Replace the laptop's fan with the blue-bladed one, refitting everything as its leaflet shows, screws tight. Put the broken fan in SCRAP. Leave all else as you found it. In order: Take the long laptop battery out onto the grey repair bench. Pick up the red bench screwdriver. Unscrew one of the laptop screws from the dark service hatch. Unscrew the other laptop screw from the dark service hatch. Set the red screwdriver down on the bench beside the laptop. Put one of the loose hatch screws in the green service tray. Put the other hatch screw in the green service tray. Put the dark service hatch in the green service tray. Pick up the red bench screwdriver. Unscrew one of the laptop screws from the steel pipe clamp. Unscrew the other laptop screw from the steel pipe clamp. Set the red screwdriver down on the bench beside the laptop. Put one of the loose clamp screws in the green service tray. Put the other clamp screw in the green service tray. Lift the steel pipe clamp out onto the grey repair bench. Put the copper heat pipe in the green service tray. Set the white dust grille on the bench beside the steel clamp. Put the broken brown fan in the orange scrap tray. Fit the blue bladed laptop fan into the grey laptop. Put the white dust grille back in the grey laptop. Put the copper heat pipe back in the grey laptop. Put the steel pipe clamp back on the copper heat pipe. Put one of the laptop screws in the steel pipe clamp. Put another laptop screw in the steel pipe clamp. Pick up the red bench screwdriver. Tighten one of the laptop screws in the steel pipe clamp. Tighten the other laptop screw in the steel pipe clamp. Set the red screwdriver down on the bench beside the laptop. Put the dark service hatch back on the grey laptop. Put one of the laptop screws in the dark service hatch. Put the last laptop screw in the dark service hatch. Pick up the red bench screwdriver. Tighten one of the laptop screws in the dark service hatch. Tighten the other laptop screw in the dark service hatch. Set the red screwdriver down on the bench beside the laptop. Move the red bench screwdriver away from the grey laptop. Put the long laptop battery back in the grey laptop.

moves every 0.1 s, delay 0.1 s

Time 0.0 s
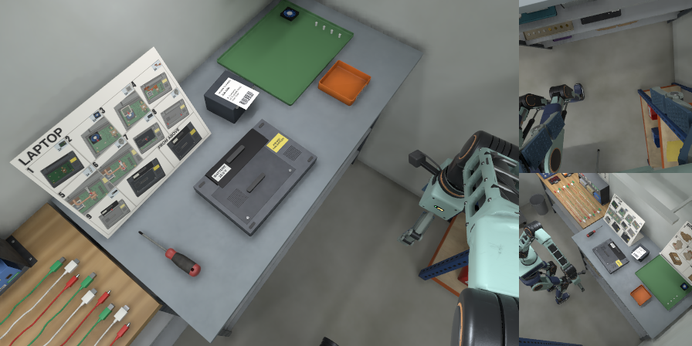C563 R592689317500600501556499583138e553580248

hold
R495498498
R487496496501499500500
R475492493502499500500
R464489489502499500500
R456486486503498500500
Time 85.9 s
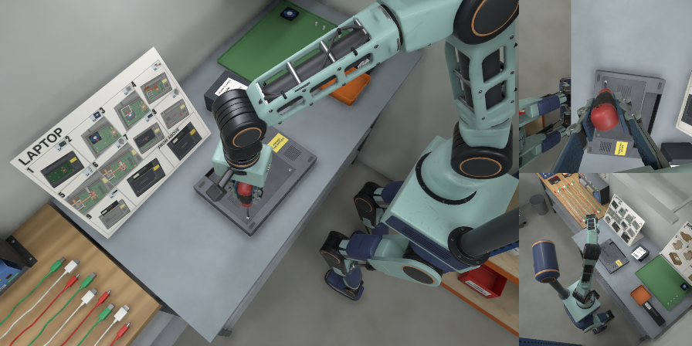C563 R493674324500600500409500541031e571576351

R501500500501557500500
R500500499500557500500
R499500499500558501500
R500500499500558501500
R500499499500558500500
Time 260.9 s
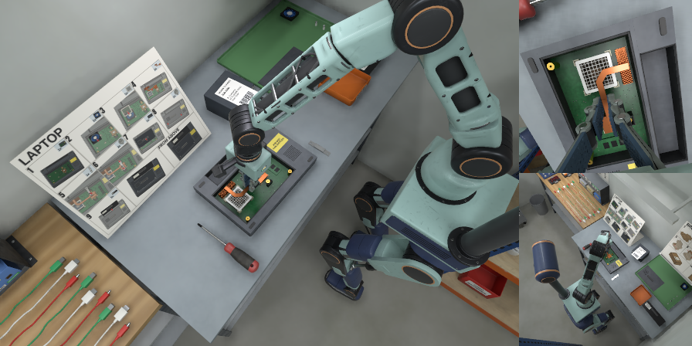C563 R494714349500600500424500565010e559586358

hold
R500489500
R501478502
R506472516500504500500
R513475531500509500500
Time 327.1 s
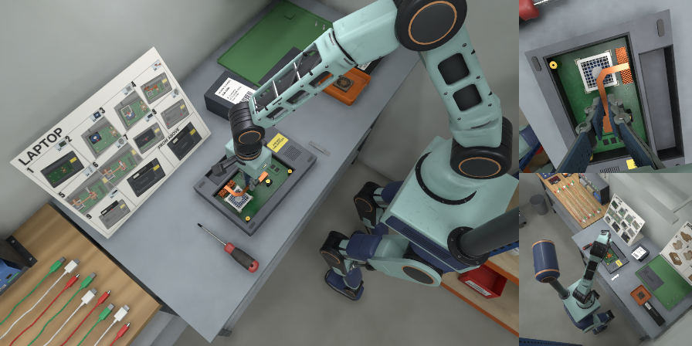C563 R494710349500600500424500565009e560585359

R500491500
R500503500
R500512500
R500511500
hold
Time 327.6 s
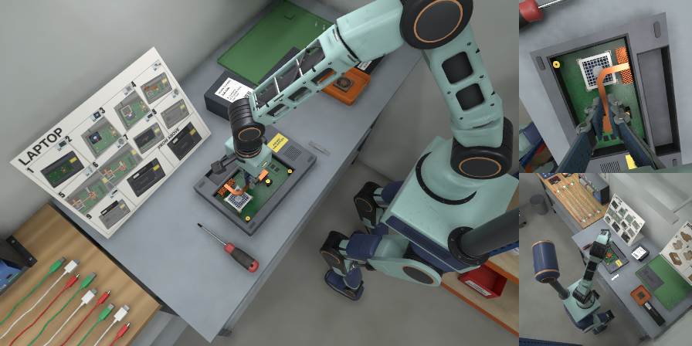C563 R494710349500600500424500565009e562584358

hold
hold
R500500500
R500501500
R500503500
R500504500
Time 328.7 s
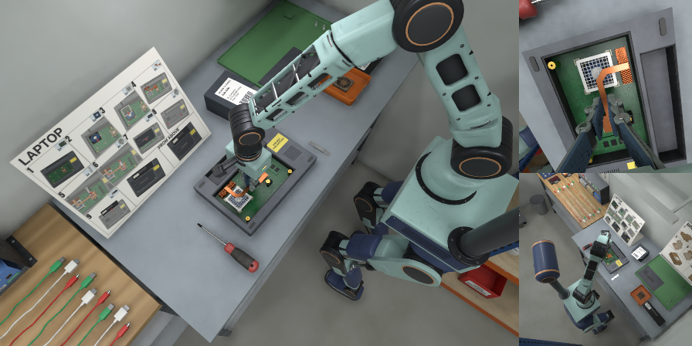C563 R494713349500600500424500565009e560585359

R500500500
hold
hold
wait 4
R500500500499500501500
R500500500498500501500
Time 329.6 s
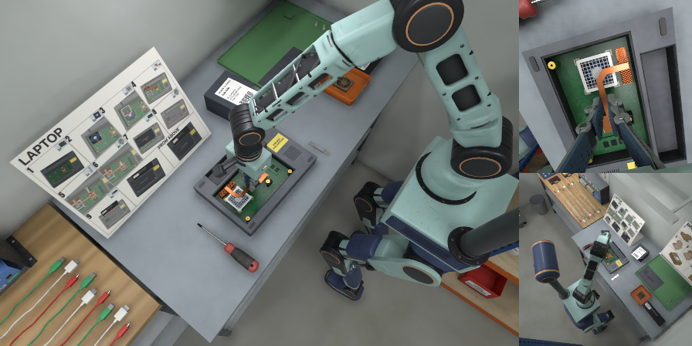C563 R494713349500600500424500565009e560585359

R500501500498500501500
R500501500498500501500
R500501500498500502500
R500502500
R500503500
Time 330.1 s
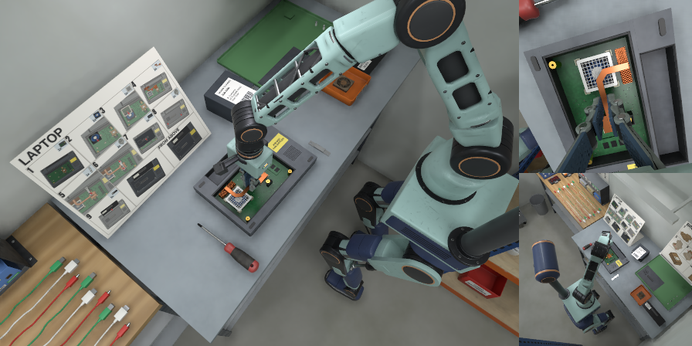C563 R494713349498600497424500565009e561585360

R500504500
R500500500
hold
hold
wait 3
R500500500500500500516
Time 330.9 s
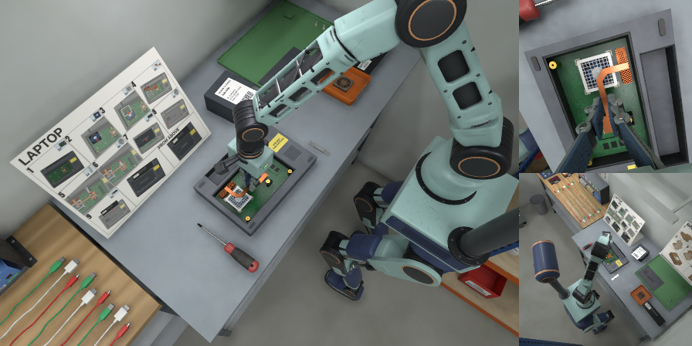C563 R494713349498600497424500565009e561585361

hold
hold
hold
hold
hold
R500495500
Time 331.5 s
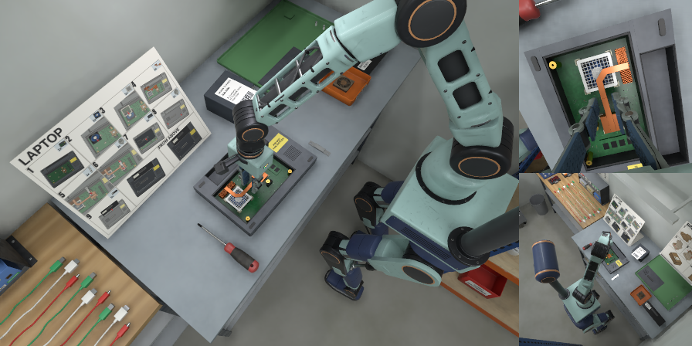C563 R494713349498600497424500565026e561585361

R500486501
R506479505500503500503
R517476511499508500500
R526481516499517500500
R532490521499529499500
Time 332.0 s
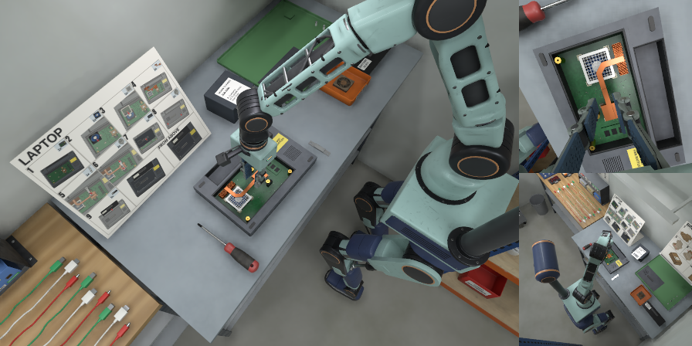C563 R497705351497600497427500569029e567580360

R537498524499536498500
R541500527499537498500
R542501527499536498500
R542502528500536498500
R543502528500536498500
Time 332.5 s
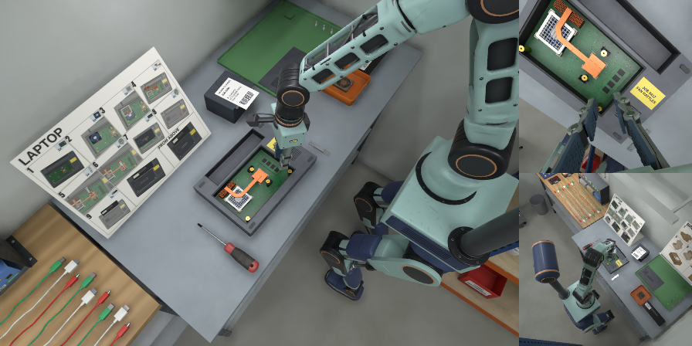C563 R518703364497600496482503598029e582571358

R544502528499537498500
R541504526499538498500
R536506523499538498500
R529513518500530498500
R522523513500515498500
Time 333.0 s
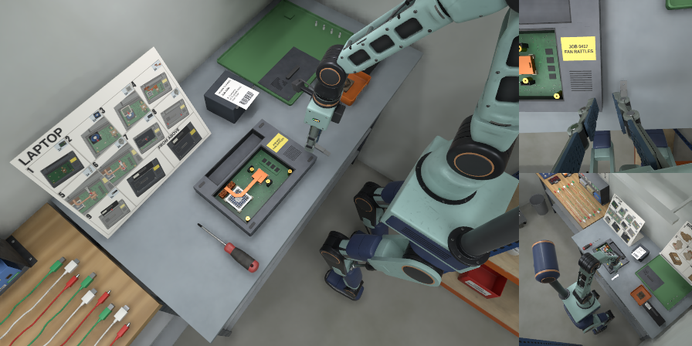C563 R540705379497600497551505586029e593567356

R513527508500504499500
R506523504
R501514501
R499506499
hold
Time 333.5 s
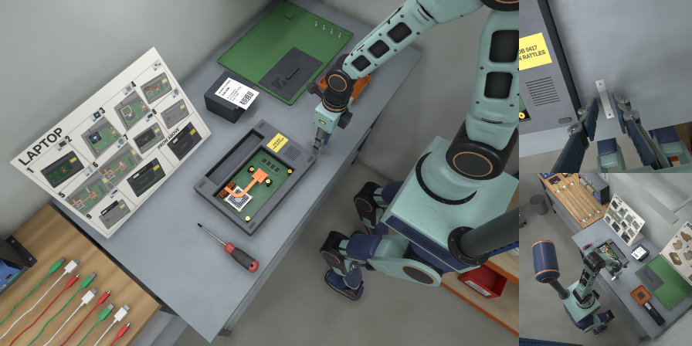C563 R546716383498600497562504578029e587571362

hold
hold
R500504500
R500507500500499500471
R500505500
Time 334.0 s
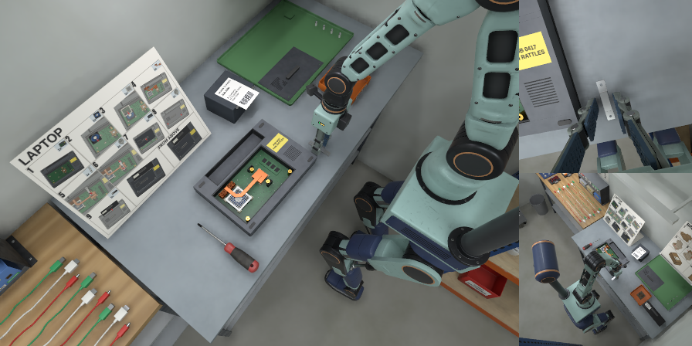C563 R546718382498600497562504579029e586571363

R500503499500500500500
hold
hold
hold
hold
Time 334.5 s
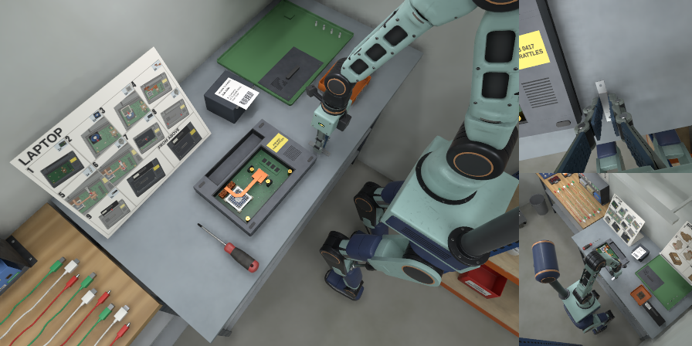C563 R546718382498600497562503579013e585571363

hold
R500493500
R499482500
R495470498
R488465495
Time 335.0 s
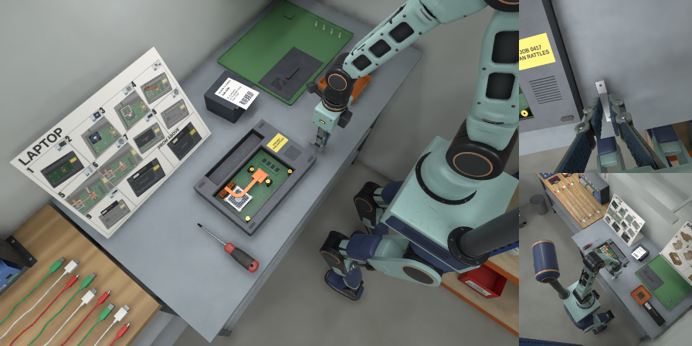C563 R546713382498600497562504579013e588570361

R475472488
R464484482500501499500
R457492479500502499500
R456496478
R456498478500501501500
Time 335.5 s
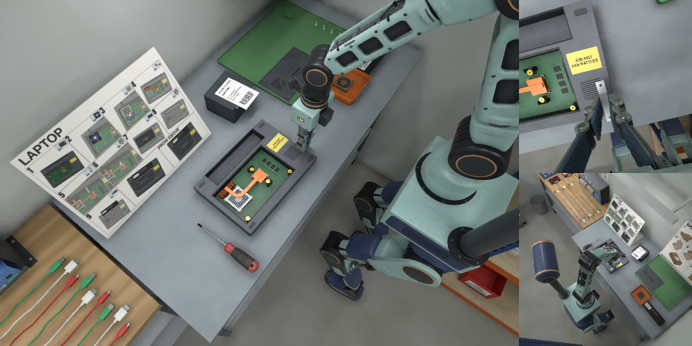C563 R529702374499600497563503578013e589568355

R455499478500501501500
R455500478500502501500
R456501478
R462506480500501501500
R468512483
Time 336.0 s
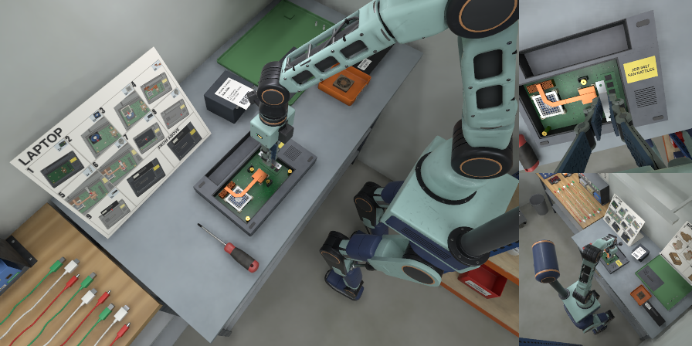C563 R505702362499600498565503576013e574574354

R481515491
R494515497
R500509500
hold
hold
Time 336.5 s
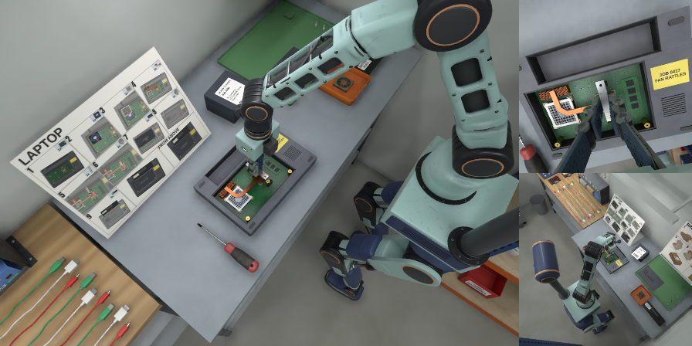C563 R499708358498600498565503576013e565580354

hold
R501500499
R503501498
R504501498
R503501498
R503501498
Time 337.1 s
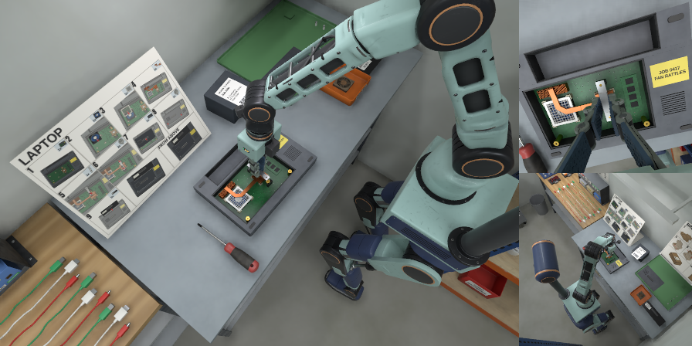C563 R500708358498600498565503576013e566579353

R503502498
R503503499
R501504499500499500500
R500505500
R499505500
